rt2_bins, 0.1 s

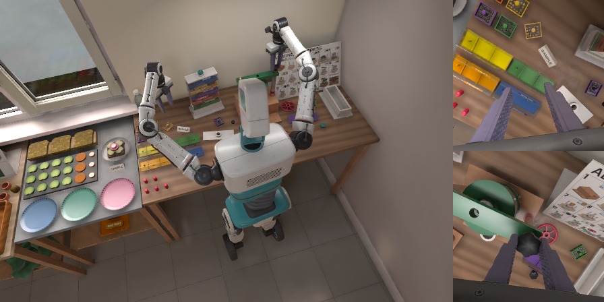R 557 -368 333, 0 0 -100, 19 -98 0, 36. L 538 294 308, 0 0 -100, 56 -83 0, 53. Base. Camera -533 294 1391, 52 -15 -84, -36 -93 -5

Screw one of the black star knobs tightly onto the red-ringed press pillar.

0 127 128 128 128 128 85 196 128 128 128 128 128 128 150 128 128 128
